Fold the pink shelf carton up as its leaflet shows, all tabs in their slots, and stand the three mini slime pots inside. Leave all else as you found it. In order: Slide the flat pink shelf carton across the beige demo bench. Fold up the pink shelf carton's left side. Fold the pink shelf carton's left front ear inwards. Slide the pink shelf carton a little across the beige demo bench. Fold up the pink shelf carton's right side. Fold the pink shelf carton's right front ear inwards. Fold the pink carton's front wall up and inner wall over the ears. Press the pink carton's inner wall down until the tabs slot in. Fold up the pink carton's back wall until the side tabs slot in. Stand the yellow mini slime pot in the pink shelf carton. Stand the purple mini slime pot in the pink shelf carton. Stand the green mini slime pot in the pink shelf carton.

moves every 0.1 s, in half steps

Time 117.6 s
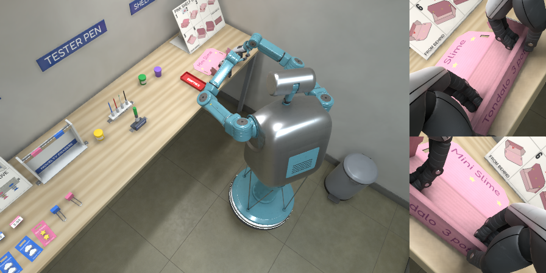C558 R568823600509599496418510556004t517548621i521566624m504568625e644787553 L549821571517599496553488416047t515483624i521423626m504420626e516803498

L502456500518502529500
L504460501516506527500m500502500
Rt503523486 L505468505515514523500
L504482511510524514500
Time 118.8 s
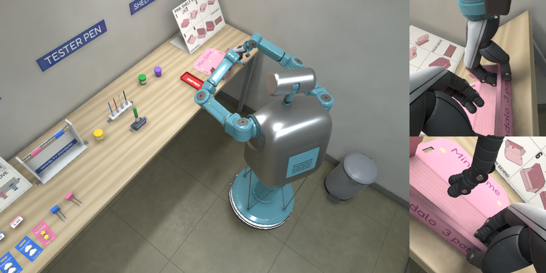C558 R568823600510599496418510556004t516548621i521566624m504568625e644787553 L552812579501599513497513401046t515483624i521423626m504423626e512799496

L507500517502536500500
Rt502523487 L506500515502532498500
L504500511502524498500
L503500507500514500500
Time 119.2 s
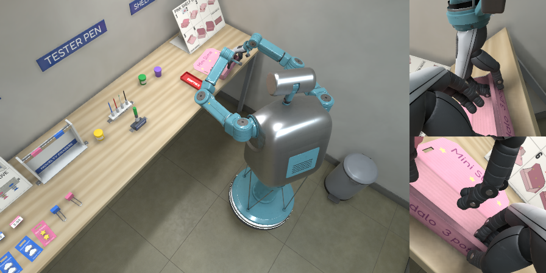C558 R568823600510599496418510556004t516547621i521566624m504568625e644787553 L554811582504599514474514404046t515483624i521423626m504423626e512799497

hold
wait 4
L498500500
hold
hold
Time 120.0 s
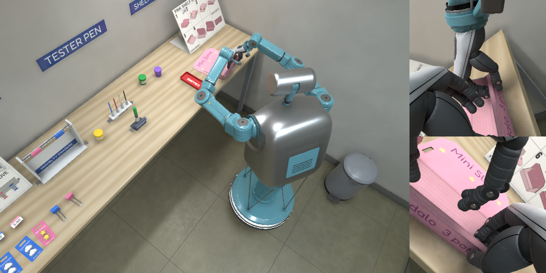C558 R568823600510599496418510556004t516547621i521566624m504568625e644787553 L554811583504599513472514405046t515483624i521423626m504423626e512798497

hold
Rt501518490i500490498m500495498 L500508500
Rt500515493i500493499m500496499 L498516500
R500502500502500500500t500512494i500494499m500497499 L498522500
R500502500502500502500t500510495i500495499m500498499 L498522500
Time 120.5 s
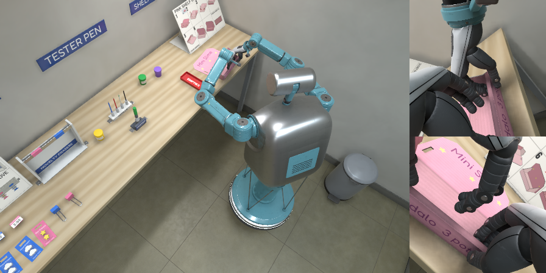C558 R568823600509600497418510556005t515547621i522566625m504568626e645787553 L553814583504599513472514405046t515483624i521423626m504423626e512800496

R502502500506500511500t500508496i500496499 L500520500
R500502500509498518500t500507497 L500520502
R500504502513498522500i500497500m500498500 L500522502
R500504502512498524500t500506498
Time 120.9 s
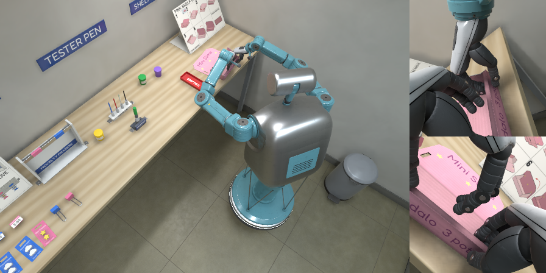C558 R568823600498600503417497556006t515547621i522567625m504569625e652791554 L554815582504599513472514405045t514483624i521423626m504423626e512801496

R500504502511498520500m500499500 L498522502t502501501
R500504502508498513500m500498499
Ri499496499
Lt503502501
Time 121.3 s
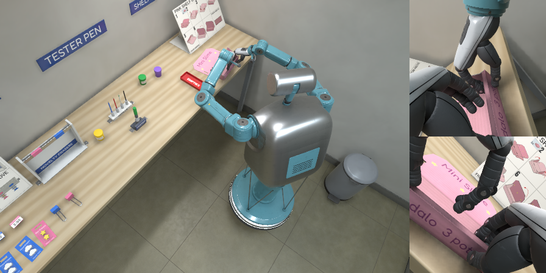C558 R568824600487599509418485555006t515547622i522567625m503568626e659796555 L554815582504599513472514405045t514482624i521423626m504423626e512800496

R497502504500500502500
Lt503503501
hold
Rt501511495i500494498m501497499 L500516502
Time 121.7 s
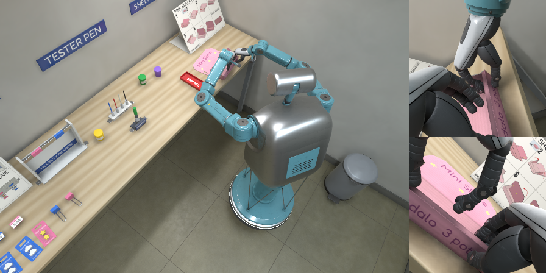C558 R568824600486599509418484555005t515547622i521566625m503568625e659796555 L553815582503599513472513405045t514482624i521423626m504423626e512800496

Rt501513494i500492498 L499502504
Rm500496499 L495488507502494498500t504504501
R500502500 L486472510504486499500t503503500
R503502496500506498500 L479464517504478499500t500500499
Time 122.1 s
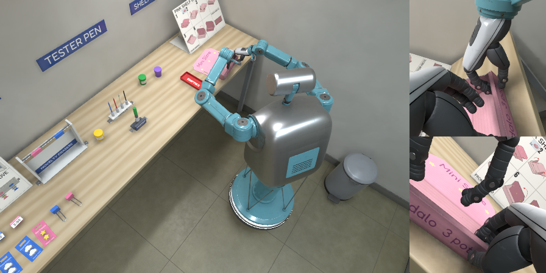C558 R568824600487599509418484555005t515548621i522567625m504569626e659796555 L551811584503599514478514403048t518486625i521423626m504423626e512799497

R505502495500514500500 L472470524504470501500t498498499
R507502495500518500500 L467476527506464501500
R507502495500518500500 L465478529506460501500t498499500e507478509
R505502497498514500500 L465478531506460499500
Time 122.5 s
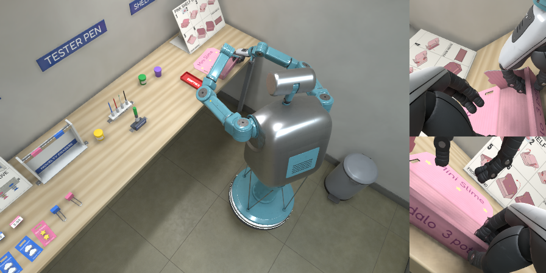C558 R569824599488599511425484564005t515548621i522566625m503569626e660797555 L544806590499598518504518402046t515484624i521423626m504423626e514795499

L465480531504462501500
L467482527504466501500
L474484522504470501500
R500502498 L481490515504478501500
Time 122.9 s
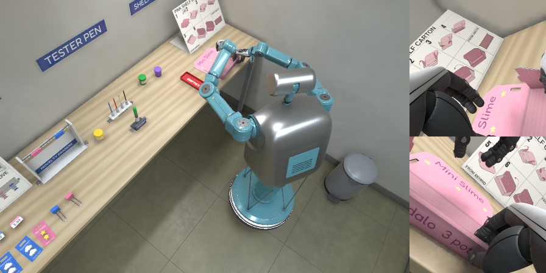C558 R569824599488599510426484566005t514548621i522566625m503569626e660797555 L538802595495598519527520406046t515484624i521423626m504423626e518790502

hold
hold
hold
Lt506514500i500490500m500492500
Lt506511501m500490501
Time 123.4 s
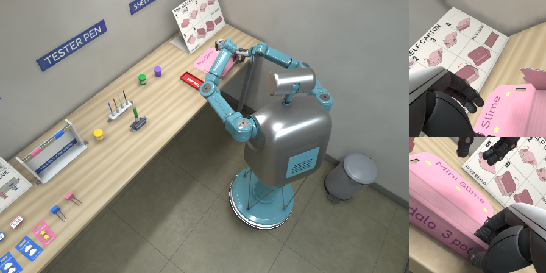C558 R569824599488599510426484566005t515548621i522566625m503569626e660797555 L538802596494598520529521407051t516487625i521421626m504421626e519790503

Lt506513500i501490500m500490501
Rt502511495m501494498 Lt505510500i501490500m500490501
Lt505510499i501490499m500490500
Lt505510499i501490499m500490500
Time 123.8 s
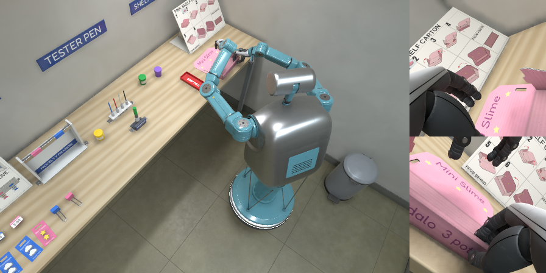C558 R569824599488599510426484566005t515548621i522566625m504569626e660797555 L538802596494598520529521407081t524502625i522406626m504407627e519790503

Lt505510498i501490498m500490499
Lt506510498i501490498m500490499
Lt506511496i501490497m500490498
Lt505509496i501490496m500490498
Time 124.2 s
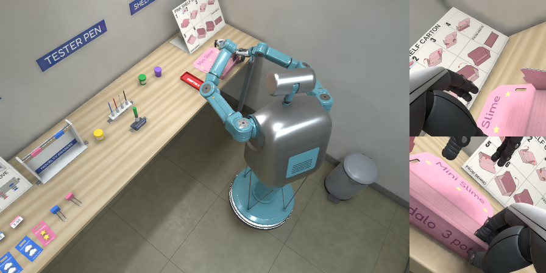C558 R569824599488599510426484566005t515548621i522566625m504569626e660797555 L538802596494598520529521407096t531515622i523393623m504394626e519790503

Lt504507497i501491496m500490498
Lt505504498i500491496m500490497
Li500491496m500490497
R502502500504500503500 Lt507501498i500491495m500490496
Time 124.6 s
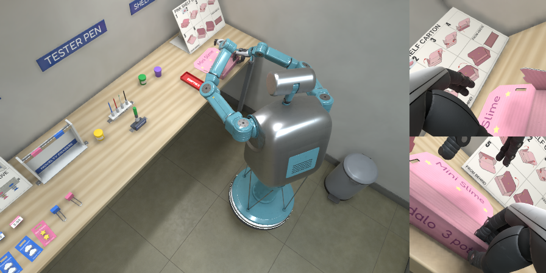C558 R569824599488599510426484566005t515548621i522566625m504569626e660797555 L538802596494598520529521407096t537522618i524381618m504381622e519790502

R504502499507500509500t503510495i499491497m500494498 Lt508500498i501494496m500490496
R507502497512500516500 L498498502t507500498i501496497m500490495
R509504495515500523500 L493498503t506499499i501496498m500492496
R509504495518500527500e550534492 L487494508498498500500t504499500m500494497
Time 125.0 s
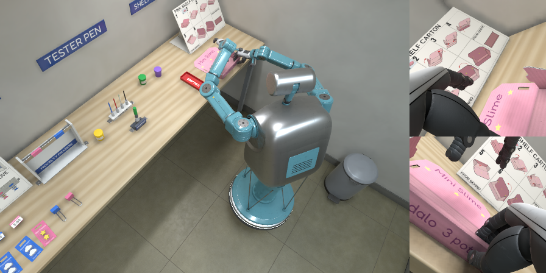C558 R570824599478596518428472564004t515548621i521566625m504569625e667802555 L537802596494598520529521407096t545522616i524377616m504369617e519789503

R509504495518500529500 L478490513498496500500t503499500i500496497m500496498
R507504493518500527500 L473486516498496500500t505500498i500496497m500496498
R507504493518500527500 L469488517498496500500t507500498i500495497
R507504495518500527500 L465486519498496500500i500495496m501497499
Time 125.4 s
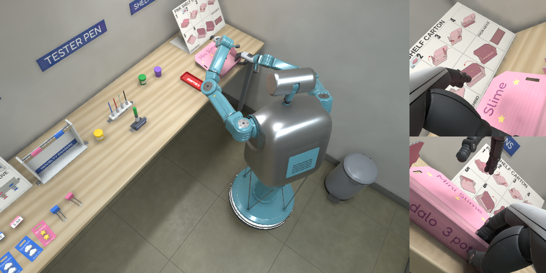C558 R571825598459587529436450559004t516548621i521567625m504568625e676810552 L532799599494598518532519407096t552522615i525371612m504364615e521786504

R509506495518500527500 L465486519498496500500
R507506495518500527500 L467484519498496500500t506500498i500497497m500498499
R507506495520500528500t501509497 L471488518498496500500t506500497m500497498
R507506497516500525500 L478492513t507500497
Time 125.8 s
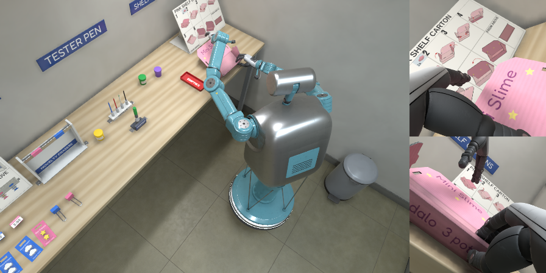C558 R572825597444572540448431551004t516548621i521567625m504568625e680822545 L524796603494598516534517408096t559521612i524371611m504361613e524780506

R505506497513500520500 L489498506500498500500t506499497m500498499
R502504498510500514500 L496502499m500498499
R502504498 L503508496t504499498
R502502500502500502500 L505508497
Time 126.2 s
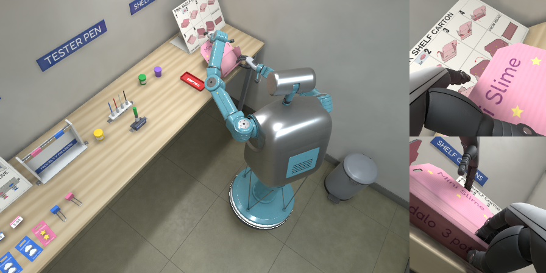C558 R572826597437563545455423546004t515548622i521567625m504568625e681830540 L523797603494598516535517408096t565521609i524371611m504358612e525780506

hold
Lt502500499
Lt502500499
Lt502500499
Lt502500499
Lt502500499
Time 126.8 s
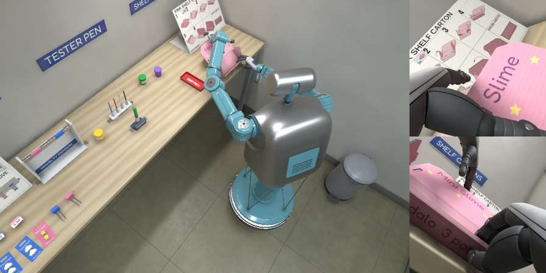C558 R573826597436563545456423546004t515548622i521567625m504568625e681830540 L524797603494598516535517408096t569520607i524371611m504357611e524781506

R500498498 Lt502500499
Lt502500499
Lt502500499
Lt502500499
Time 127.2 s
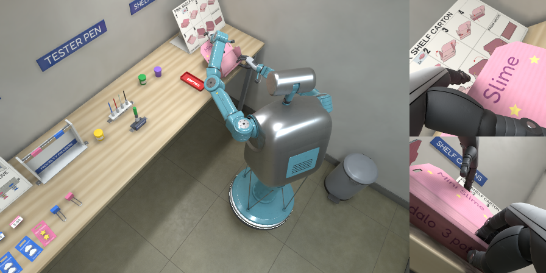C558 R573826597436563545456423545004t515548622i521567625m504568625e681830540 L524797603494598516535517408096t572520606i524371611m504357611e524781506

Lt503499498
Lt504499498
L500502500
R500500500503500505500 L504504503500504500500
